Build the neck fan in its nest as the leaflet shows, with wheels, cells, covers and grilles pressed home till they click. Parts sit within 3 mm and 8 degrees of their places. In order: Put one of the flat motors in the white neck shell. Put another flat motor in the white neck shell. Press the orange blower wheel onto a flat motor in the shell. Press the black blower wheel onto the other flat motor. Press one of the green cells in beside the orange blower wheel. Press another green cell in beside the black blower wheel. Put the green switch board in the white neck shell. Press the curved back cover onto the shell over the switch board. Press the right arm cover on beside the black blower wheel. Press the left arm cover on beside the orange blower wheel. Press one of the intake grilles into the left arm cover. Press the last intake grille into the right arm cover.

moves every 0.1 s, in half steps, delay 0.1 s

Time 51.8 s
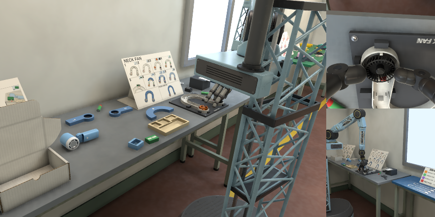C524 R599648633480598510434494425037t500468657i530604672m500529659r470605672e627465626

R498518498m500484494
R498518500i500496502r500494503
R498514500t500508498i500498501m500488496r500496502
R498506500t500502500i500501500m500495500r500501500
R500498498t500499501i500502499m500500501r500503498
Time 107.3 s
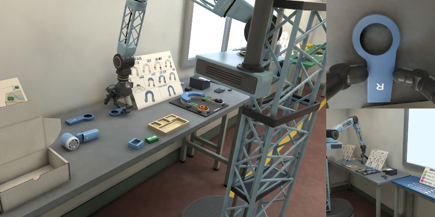C524 R457653586495600505433493574032t500471658i530609669m500527659r470609668e494476556

R500498500i500495503m500496499r500494503
R499490496r500496502
R502480490500498500500i500497502
R516478471500494500500
R534482452500490498500
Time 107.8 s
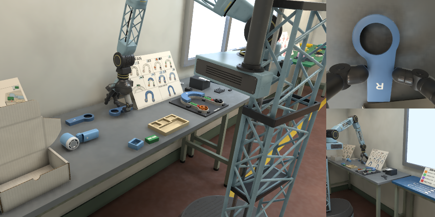C524 R458650583495600505432493573032t500471658i530604672m500526660r470604671e495473554

R567482442500478500500
R596480446500468500500
R620478463500462500500
R627480478500458498500
R627482495498458498500
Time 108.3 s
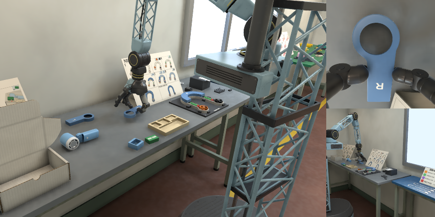C524 R482645572493600505414492551032t500471658i530603672m500526660r470603672e504462560

R629482507498458498500
R628482522498458500500
R627484527498460500500
R625486537498460498500
R624486543498460498500
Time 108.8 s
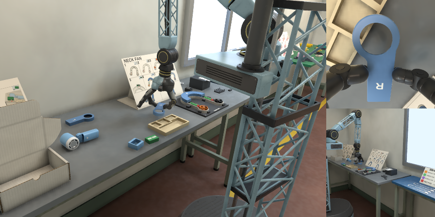C524 R515640578492600502401492515032t500471658i530603672m500526660r470603672e519456581

R620486551498460498500
R617488556498460498500
R614490562500458498500
R611492565500460500500
R604494570500462500500
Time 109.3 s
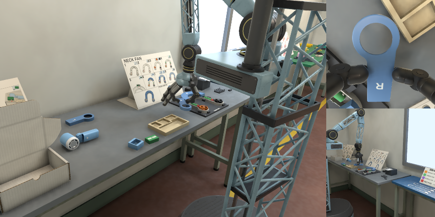C524 R545637593493600499403493477032t500471658i530603672m500526660r470603672e541453600

R600496573500462498500
R590496571500464498500
R580498567500468498500
R573500566500470498500
R560502559500474500500
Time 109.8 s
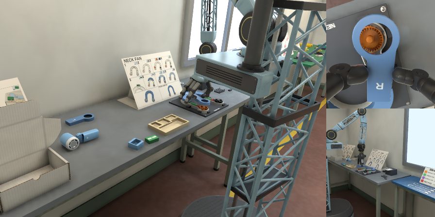C524 R567637611494600496415493448032t500471658i530603672m500526660r470603672e567452614

R547500552500480500500
R543502549500482500500
R541502551500482500500
R541506551500482500500
R542506555502482500500e596514517
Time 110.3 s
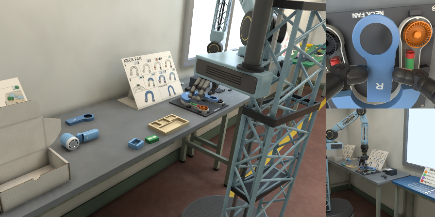C524 R579637625495600495426493433032t500471658i530603672m500526660r470603672e596454621

R540506557502484500500e583518513
R531510549500488500500m500495498r500499501e569520512
R525512540500492500500e553522511
R513508525e529514506
R504504511e508506502
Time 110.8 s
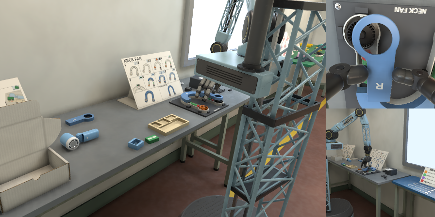C524 R586640636495600495433493426032t500471658i530603672m500526660r470603672e613458624

R500500500e496500501
Re494498501
hold
R502502500t500504499i500501499m500494497r500501499
R509506508t500508497i500502498m500487494r500503498
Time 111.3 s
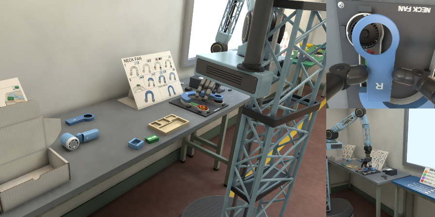C524 R586640637495600495433493426032t500471658i530603672m500526660r470602672e612458624

R517512516t500514495i500500499m500479490r500501500
R517522516t500515493i500496502m500477487r500497502
R510526512t500516493i500494503m500476488r500493504
R501524504i500493504
R500514502r500495502
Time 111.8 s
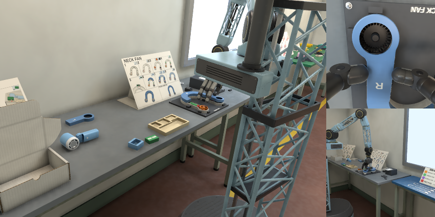C524 R589645640495600495433493426031t500471658i530599674m500526660r470599674e614463627

R500512500i500496502m500475487r500496502
R500516500
R500520500
R500522500
R498522498
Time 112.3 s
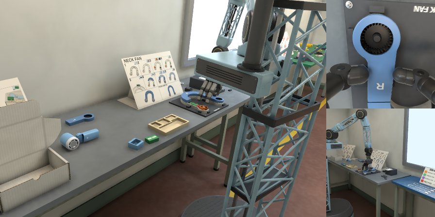C524 R589646640495600496433494426032t500472657i530596676m500528659r470595676e613464628

R498520498t500512495m500479491
R498512498t500505499m500491498
R498504498t500500501m500499501
R498500498t500499501m500500501
R498498498t500499500m500501500
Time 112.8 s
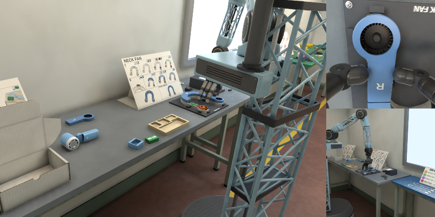C524 R589646640495600495433493426032t500471657i530596676m500527660r470595676e613464627

Rt500498500m500502500
R500498500t500497500m500504500
Rt500496500
Rt500497500i500510495r500510495
R498498500i500517491r500517491
R495482497t500499501i500517490m500501500r500519489
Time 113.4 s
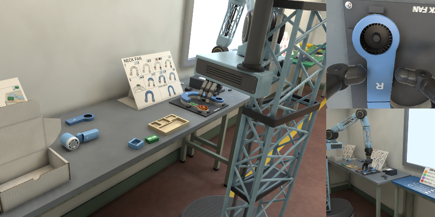C524 R589645640495600495433493426040t500467657i530600674m500531660r470600674e614464627

R487462493500498498500t500499501i500516489r500516489
R459448482502492498500i500514490r500511491
R427444465500486500500i500511492r500510492
R401450454500478500500r500507494
R390460449500472498500i500502498
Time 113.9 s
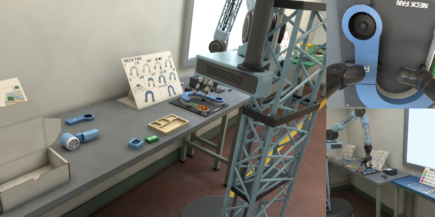C524 R578634634496600496438494422042t500466658i530623658m500531660r470622659e604452620

R382470446500470498500i500501499r500501499
R381476444500470500500i500503497r500504497
R385480444500470500500
R383484444500470500500r500502498
R379488443500468500500
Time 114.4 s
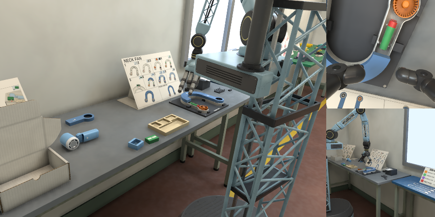C524 R549627620498600496461496408042t500466658i530622659m500532660r470625657e579447613

R381490444500468500500
R382490446500470500500
R380492445502470500500
R381496444502470500500
R379498443500470500500
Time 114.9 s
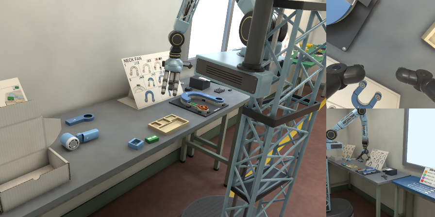C524 R518625605500600497489497401042t500466658i530622659m500532660r470625657e558448607

R383500444500470500500
R382500446502470502500
R381502442502470502500
R379502443502470500500
R383504444500470500500
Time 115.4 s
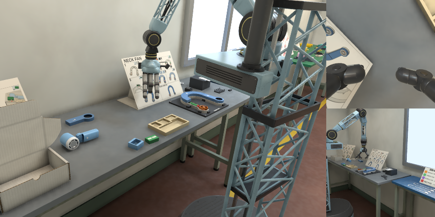C524 R487625590501600498516498401042t500466658i530622659m500532660r470625657e541456603

R382506446502470502500
R383508444502468502500
R381510444502468502500
R381514444502470502500
R381516444502470502500
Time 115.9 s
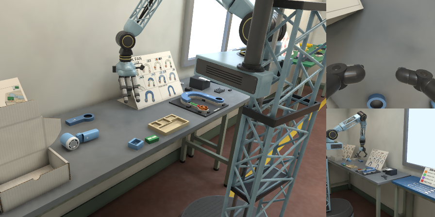C524 R456627575501600498543498410042t500466658i530622659m500532660r470624657e523469598

R383518444502470502500
R382522446502470502500
R384528446502470502500e431580466
R387534445502470502500e434584462
R396544451502474502500e437588459
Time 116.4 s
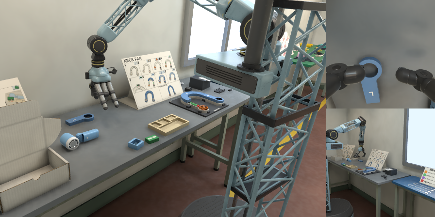C524 R426633560502600499566498425042t500466658i530622659m500532660r470624657e505490590

R407552457501480504500
R436554471501488504500
R467546483502494502500
R489526496
hold
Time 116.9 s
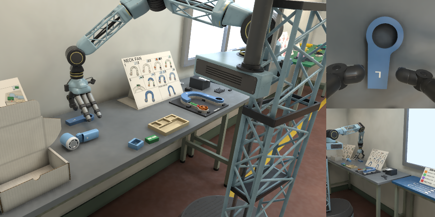C524 R409645551501600500575499434042t500466658i530622659m500532660r470624657e495506581

R502500502
hold
hold
hold
R498518502
R498534502
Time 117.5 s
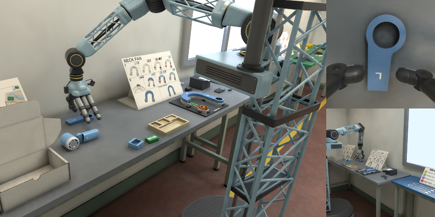C524 R409646551500600500575500434042t500466658i530622659m500532660r470624657e495506581

R498538500
R498526500
R500512498
hold
hold
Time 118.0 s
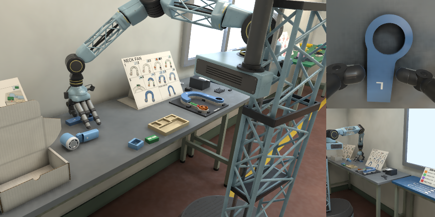C524 R408653551501600500575500434042t500466658i530622659m500532660r470624657e494511581

Rt500503500i500502498m500498500
Rt500506500m500495500
hold
Ri500503497m500495500
Rt500503500m500495500
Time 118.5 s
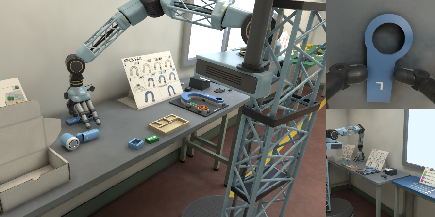C524 R408652551500600500575500434033t500471658i530621660m500527660r470624657e494511580

Rt500499499i500503497m500498499
Rt500500499i500501499m500497499r500495504
Rt500501499i500499501m500496499r500493506
Rt500502499i500498502m500497499r500493506
Ri500498501r500492506
Ri500498501
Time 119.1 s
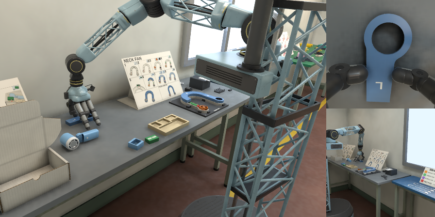C524 R408652551500600500575500434032t500470658i530618663m500526660r470617663e494511581

R502498500i500498501m500497499r500495503
R504488503t500503499i500493505m500496499r500494504
R513476507500502502500i500492505r500493505
R538468516500506502500i500492505r500493504
R568466526500512500500t500503499i500493504r500494503
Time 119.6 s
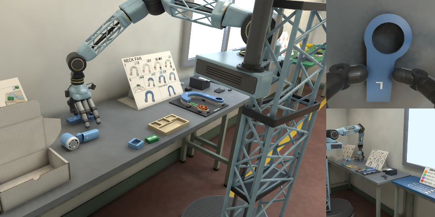C524 R412649553499600500574500433032t500471658i530609668m500526660r470607670e496505583

R596470538500522500500i500494504r500496502e547426542
R614474543500532500500e555420544
R621478547498536498500
R621480547498538498500
R621484547498538498500
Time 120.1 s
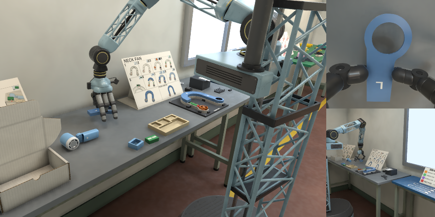C524 R440642564499600500553501415032t500471658i530603672m500526660r470603672e509484592

R623484547498538498500
R623484547498536498500
R623486549498536498500
R623488547500536498500
R623488547500538498500
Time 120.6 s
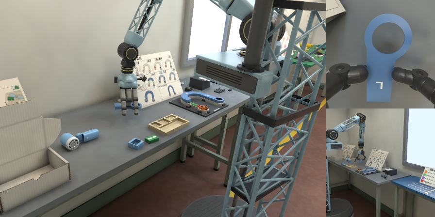C524 R471639577499600500522500402032t500471658i530603672m500526660r470603672e521466593

R622488545498538498500
R623490547498538498500
R623490549500536498500
R621490547500536498500
R622490545500536498500
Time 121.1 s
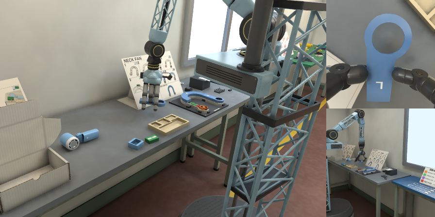C524 R503636589499600500488500401032t500471658i530603672m500526660r470603672e530454591

R625492547500536498500
R623492547500536500500
R622492545500538498500
R621492547500538498500
R623494547500536498500
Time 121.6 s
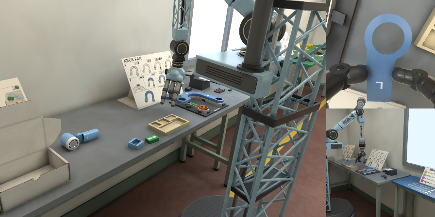C524 R534634602500600500456500410032t500471658i530603672m500526660r470603672e536449592

R623496547500536498500
R620496544500534498500
R606498540500526498500
R587502532500516500500e546506536
R555508521500508500500e518514522
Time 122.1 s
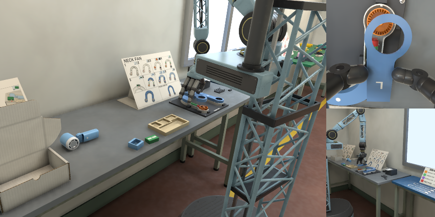C524 R563633613500600500434500424032t500471658i530603672m500526660r470603672e551449603

R526516511500504498500e489522512
R509528506
R502536500
R500526500
hold
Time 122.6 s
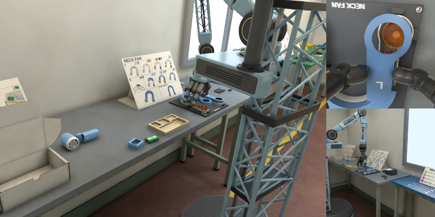C524 R566640614500600500433500426032t500471658i530603672m500526660r470603672e545457606

hold
hold
R492508490t500505498i500501499m500493497r500501500
R485516483498500502500t500509496i500502499m500486494r500502499
R485524483t500514494i500500499m500478489r500499500
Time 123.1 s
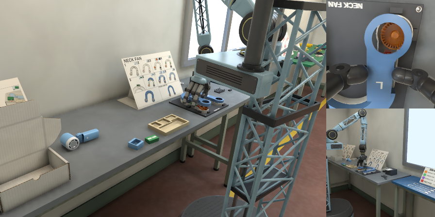C524 R565641613500600499433500426032t500471658i530604672m500526660r470604672e542459606

R491526494t500516493i500496502m500476488r500495502
R496522497i500494503m500476487r500493503
R496516499t500517492i500494503r500494503
R498512500i500495503r500495503
R500518500t500516492i500496502
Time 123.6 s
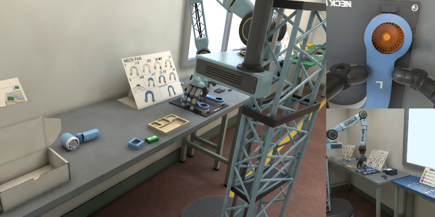C524 R564645612500600499433500426031t500471658i530598675m500526660r470597675e537464606

R498520500
R498522500
R498522500
R498518500t500512496m500481493r500499500
R498510498t500504499m500492499r500499500
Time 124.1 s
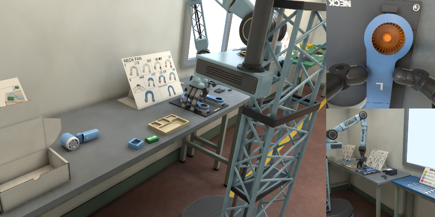C524 R564646612500600500433500426032t500470657i530595676m500526658r470595676e536465606

R498502498t500500501m500499501r500501500
R498498500t500499500m500500501r500501500
R500496500t500499500m500502500
Rt500498500m500502500
Rt500497500i500508496m500504500r500508496
